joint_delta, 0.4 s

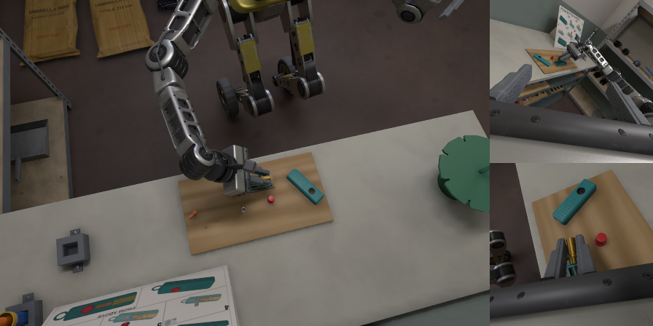R joints 73 51 -60 55 -63 81 -72, 580 -315 65, 23 70 -67, 95 -32 0, 15. L joints 38 30 19 129 -82 88 17, 376 174 291, 43 -89 -13, -81 -45 39, 110. Torso joints 234. Camera 788 -470 869, -31 14 -94, 38 92 2

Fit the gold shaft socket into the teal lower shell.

R516444496398504582389485
